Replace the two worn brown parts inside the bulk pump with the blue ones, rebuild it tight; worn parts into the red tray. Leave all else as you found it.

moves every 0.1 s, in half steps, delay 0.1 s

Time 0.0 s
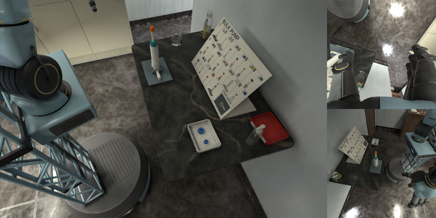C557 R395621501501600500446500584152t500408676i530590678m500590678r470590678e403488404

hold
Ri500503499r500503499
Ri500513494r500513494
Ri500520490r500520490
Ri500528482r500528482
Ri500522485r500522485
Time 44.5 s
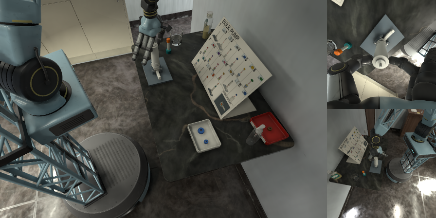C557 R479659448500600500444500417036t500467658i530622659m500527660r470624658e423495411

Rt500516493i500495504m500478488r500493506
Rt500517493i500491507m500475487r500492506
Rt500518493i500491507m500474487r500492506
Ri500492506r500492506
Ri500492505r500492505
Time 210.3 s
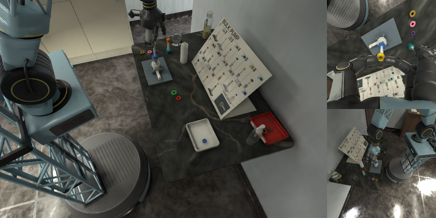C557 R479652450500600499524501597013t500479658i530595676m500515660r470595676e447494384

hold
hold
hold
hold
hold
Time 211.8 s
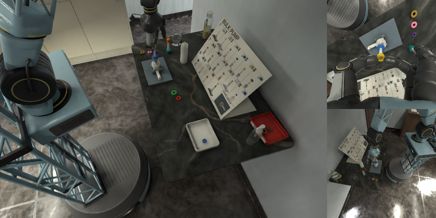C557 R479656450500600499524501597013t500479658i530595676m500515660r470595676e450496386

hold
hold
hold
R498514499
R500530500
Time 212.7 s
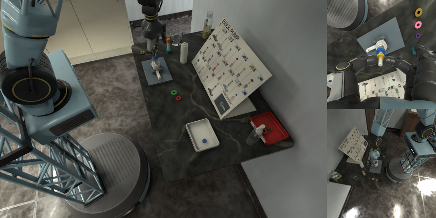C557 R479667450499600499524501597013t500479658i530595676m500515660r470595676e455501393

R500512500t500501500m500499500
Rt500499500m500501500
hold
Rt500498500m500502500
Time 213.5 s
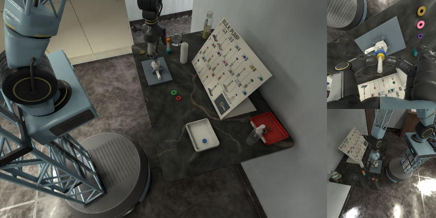C557 R479669450500600500524500597021t500476658i530606671m500520660r470607670e455502394

Ri500514489r500511491
Ri500511491r500505496
Ri500508494r500508493
Rr500508493
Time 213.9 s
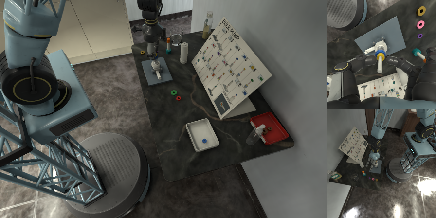C557 R479669450500600500524500597023t500475658i530622659m500522660r470617663e455502394

Rr500505496
Rr500505496
R500498500r500504496
R498482499r500502498
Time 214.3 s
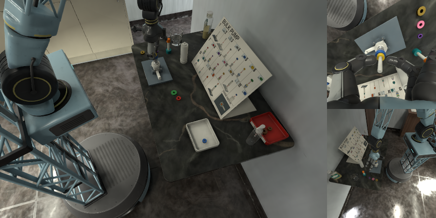C557 R479669450500600500524500597023t500475658i530625657m500522660r470623658e455502394

R498462499r500502498
R498432499r500504496
R501410498t500499500m500502500
R506422487499506502500t500495500m500505500
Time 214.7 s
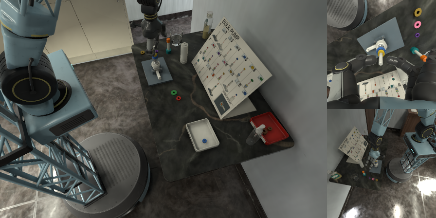C557 R479658450501600500524500597023t500475658i530624657m500522660r470622659e448495386

R515452473499514502500
R527484460500522503500r500503497e498488469
R529506451502528501500e510498477
R527520454500526500500
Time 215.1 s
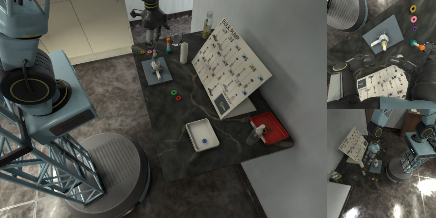C557 R483650443500600500536500593032t500471658i530624657m500527660r470622660e446491379

R523528462498522499500r500505496
R527546454498524499500
R534566442500530500500r500503497
R539578436500534500500
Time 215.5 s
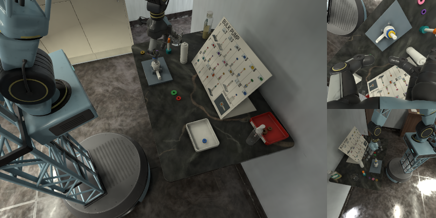C557 R488658433500600500553500585033t500470658i530624657m500527660r470625657e452495380

R542580433500536500500
R539580431498536499500
R539582431500536497500
R537580436500534497500
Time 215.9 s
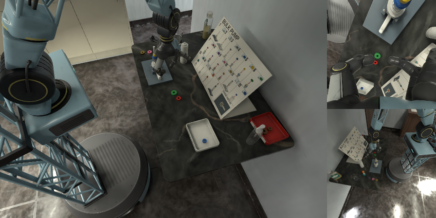C557 R497676418499600500574501567033t500470658i530624657m500527660r470625657e464504382

R532574445498530499500
R522558466500518497500
R509538487500506497500
R501518496
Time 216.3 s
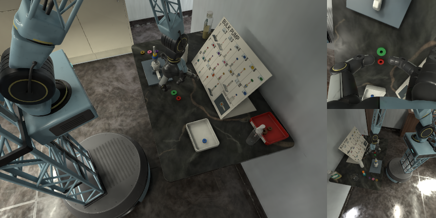C557 R503691409499600500585501552033t500470658i530624657m500527660r470625657e473512385

R500506500500500500500
hold
hold
hold
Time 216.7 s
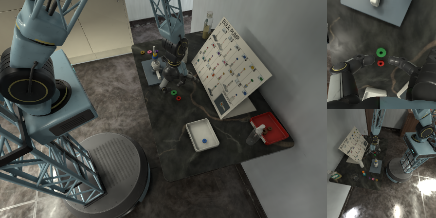C557 R503692409499600500585501552033t500470658i530624657m500527660r470625657e474513385

hold
hold
R500508500
R501518498
R501530498
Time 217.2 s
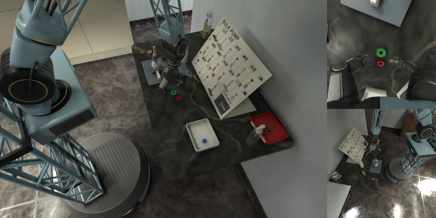C557 R503694408499600500585501552033t500470658i530624657m500527660r470625657e475514386

R501536498
R500530500
R500516500
R500506500
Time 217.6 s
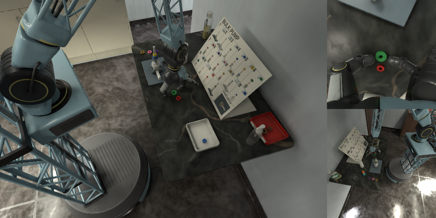C557 R503700408499600500585501552033t500470658i530624657m500527660r470625657e478519389

R500502500
hold
Rt500502500m500498500
Rt500505500m500495500
Rt500505500m500495500
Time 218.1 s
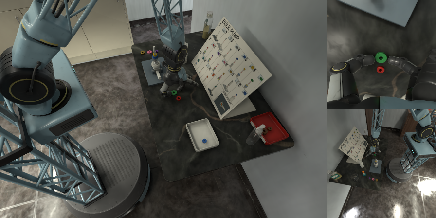C557 R503700408499600500585501552032t500471658i530624657m500526660r470625657e479519389

Rt500504500m500495500
Rt500503500m500495500
Rt500499500m500497499r500499501
Rt500501498i500497503m500495497r500494505
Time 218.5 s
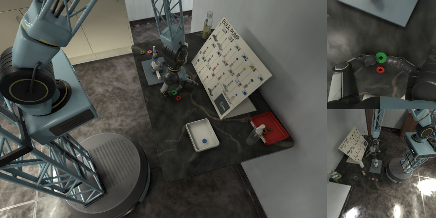C557 R503700408499600500585501552025t500474658i530624657m500522661r470625657e478519389

Ri500493506r500493506
Rt500504498i500492507m500495498r500493506
Ri500492506r500492506
Ri500494505m500495499r500492506
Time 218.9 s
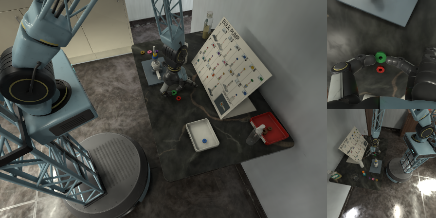C557 R503700408499600500585501552024t500474658i530616665m500521659r470617663e478519389

Ri500494504r500492506
Ri500492505r500492505
R500498500i500493505r500492505
R498486499i500492505r500492505
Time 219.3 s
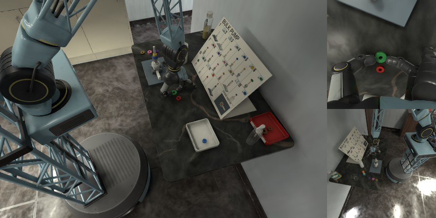C557 R503700409500600500585500552024t500474658i530611668m500521660r470610669e478519389

R497468500i500492505r500492505
R492440512500494500500i500497502r500492505
R484416528500484500500i500497502m500494497r500494503
R472408545499476502500
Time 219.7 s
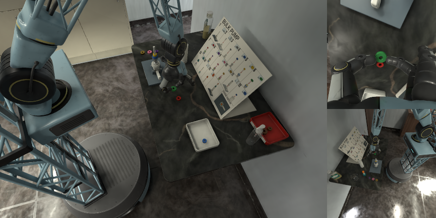C557 R501688411500600500582500557024t500474658i530604672m500521660r470600674e470510385

R466408555499470502500i500499500
R463410564499468502500r500497501
R462410562500466503500i500500499r500497501
R462410562502466501500i500497501r500497501
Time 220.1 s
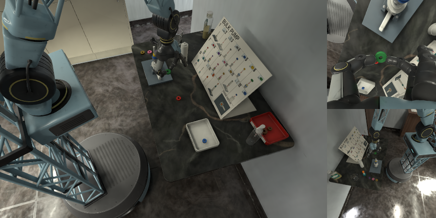C557 R493668424500600500566500575024t500474658i530603673m500521660r470596676e456497381

R463412564502466501500i500495502e450464472
R455422573499462502500i500494503e461474484
R453438578499458502500i500494503
R455468580500458503500
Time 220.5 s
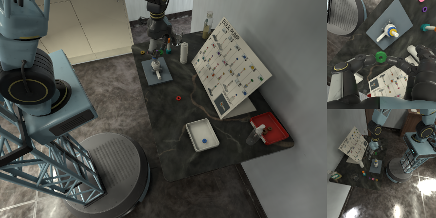C557 R485651439501600499542500591024t500474658i530597675m500521660r470595676e446491378

R458494570500462503500
R473516546500476503500
R487526521502490501500
R498520506
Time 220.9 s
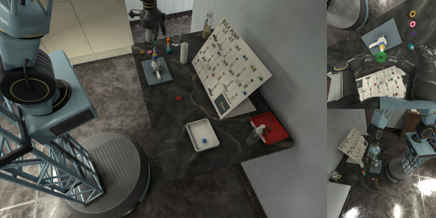C557 R478652450500600499524501597024t500474658i530595677m500521660r470595676e448494384

hold
R500500500500500500500
hold
R500500500
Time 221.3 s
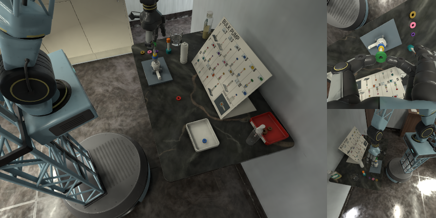C557 R479653450500600500524501597024t500474658i530595677m500521660r470595676e448494384

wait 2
R501502498
R501504498
R501506498
R501508498
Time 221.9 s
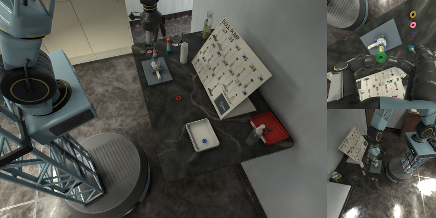C557 R479654450500600500524500597024t500474658i530595677m500521660r470595676e449494384

R500510500
R500510500
R500508500
R500508500
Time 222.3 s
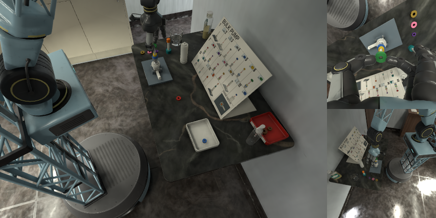C557 R479656450500600500524501597024t500474658i530595677m500521660r470595676e450495386

R500506500
hold
hold
R500510500
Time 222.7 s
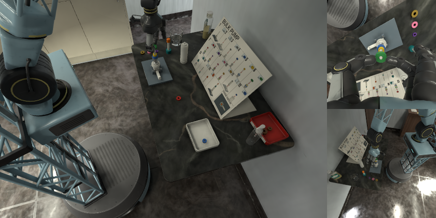C557 R479657450500600500524500597024t500474658i530595677m500521660r470595676e450496386

R500524500
R500538500
R501542498
R500532500
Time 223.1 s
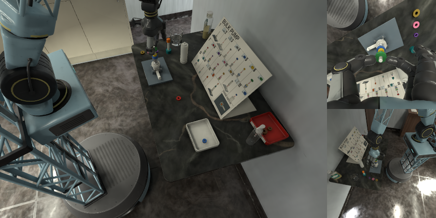C557 R479663450499600499524501597024t500474658i530595677m500521660r470595676e454499390

R500520500m500496498
Rt500501500m500499500
R500502500t500499500m500501500
hold
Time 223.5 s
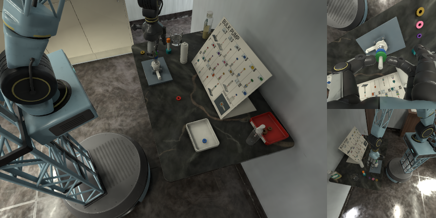C557 R479667450500600500524500597024t500474658i530595677m500521660r470595676e455501392

Rt500498500m500502500
Rt500498500
Rt500496500i500511494m500505500r500511494
Rt500498500i500517491r500517491
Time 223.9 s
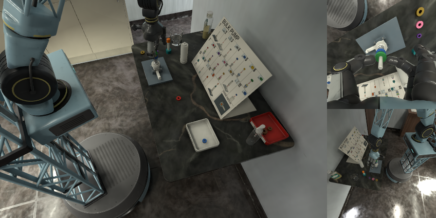C557 R479667450500600500524500597028t500472658i530595676m500523660r470595676e455501392

Ri500520488r500517490
Ri500516489r500516490
Ri500513490r500514490
Ri500510492r500511492
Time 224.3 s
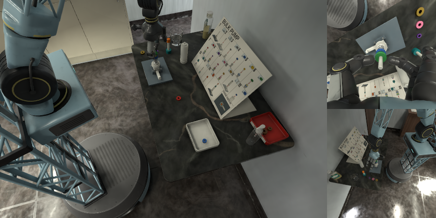C557 R479667450500600500524500597033t500470658i530616664m500527660r470616664e455501392

hold
hold
R500486500r500502498
R500466500i500501499
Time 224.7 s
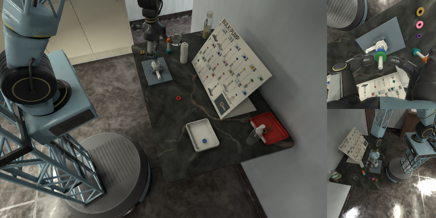C557 R479667450500600500524500597033t500470658i530624658m500527660r470622659e455500391

R498440499r500503497
R501424496t500502500m500498500r500503497
R508430488500504500500t500501500m500498499
R514454475500512500500t500503499i500497503m500495498r500501499
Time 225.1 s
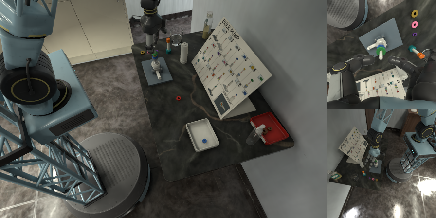C557 R479653450500600500524500597032t500471658i530624657m500526660r470622659e447493383

R524484460499520502500t500503500i500501500m500498500r500503497
R532508448499524502500t500501500i500499500m500498500r500503498
R528518455500520500500t500502499i500497502m500496499r500500499
R521522463500514500500t500501500i500501499m500500501r500503497
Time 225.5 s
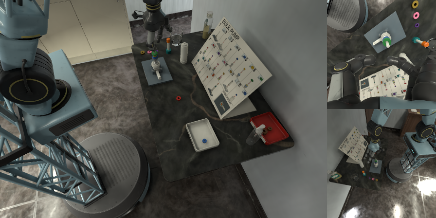C557 R485651440500600500538500592027t500473658i530622659m500523660r470622659e447491378

R524534457500518500500i500503497m500498500r500501499
R534550445500524500500i500508493m500502501r500503498
R542562433500530500500i500505496
R545566427498532499500i500505496
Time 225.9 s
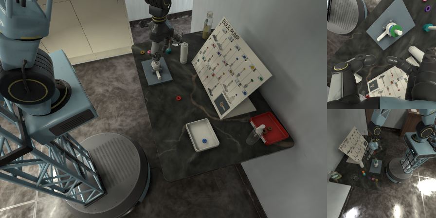C557 R491660430499600500552500585025t500474658i530622660m500522660r470625657e453495378

R543566426498532499500
R543566426500532497500
R544566425500534497500
R543566426500532500500
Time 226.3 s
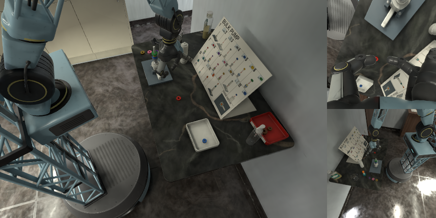C557 R500675414500600500572501570026t500474658i530623658m500523660r470625657e464502378

R541566432500528500500
R536564441500526497500
R519550466500516497500
R506534487
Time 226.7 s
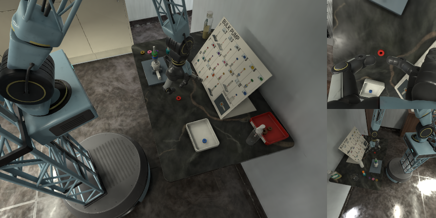C557 R508689400499600500585501553026t500474658i530623658m500523660r470625657e476512377

R503516497
R500506500498500499500
hold
hold
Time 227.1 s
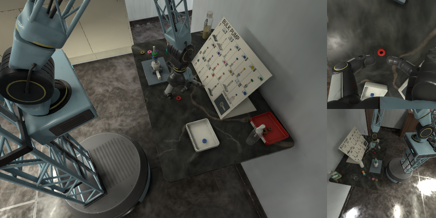C557 R508692399500600500586500552026t500474658i530623658m500523660r470625657e477513379

hold
hold
hold
R503508500
R503520500
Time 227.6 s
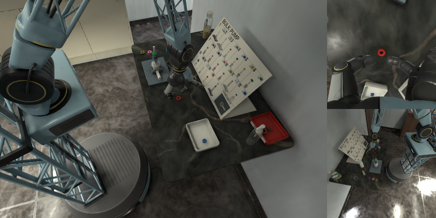C557 R508693399500600500585500552026t500474658i530623658m500523660r470625657e477514379

R503532500
R501536498
R501530498
R500518500
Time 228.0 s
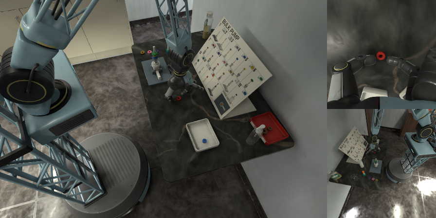C557 R509700399500600500585501552026t500474658i530623658m500523660r470625657e481519382

hold
R500502500
Rt500502500m500498500
Rt500505500m500495500
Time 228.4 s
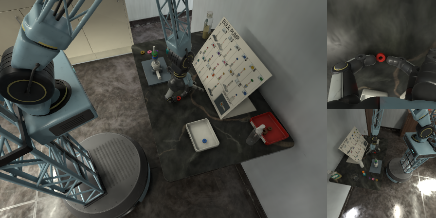C557 R509701399500600500585500552026t500474658i530623658m500523660r470625657e482520382

Rt500505500
Rt500504500m500495500
Rt500503500m500495500
Rt500498500m500499500
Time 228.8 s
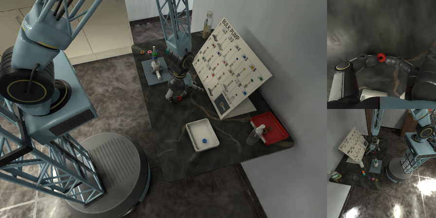C557 R509701399500600500585500552017t500478658i530623658m500518660r470625657e482520382

Rt500500499i500500499m500497498r500499501
Rt500501498i500496503m500496497r500495504
Ri500494505r500492507
Rt500503499i500496503m500496499r500492507
